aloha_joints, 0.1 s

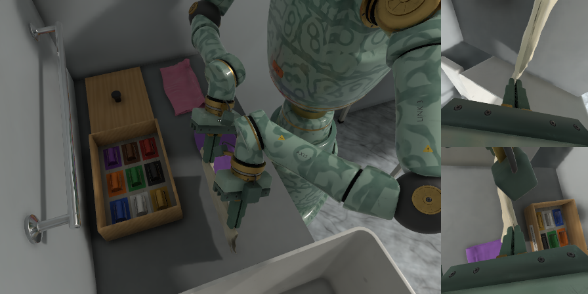R joints 53 -2 -78 92 52 -88 19, 416 164 144, 36 40 -84, 93 -4 38, 2. L joints 47 59 -69 124 67 -118 13, 421 343 145, 35 41 -85, -93 4 -36, 3. Torso joints 338. Base. Camera 540 583 782, -21 -55 -81, -94 35 -1
[0.829, 1.038, -1.204, 2.158, 1.176, -2.061, 0.235, 0.02, 0.927, -0.031, -1.369, 1.601, 0.911, -1.541, 0.323, 0.02, 0.338, 0.000, 0.000, 0.000]

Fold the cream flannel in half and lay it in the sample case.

[0.916, 0.925, -1.188, 2.163, 1.366, -2.282, 0.373, 0.00, 0.970, 0.067, -1.308, 1.720, 1.028, -1.632, 0.327, 0.00, 0.338, 0.000, 0.000, 0.000]
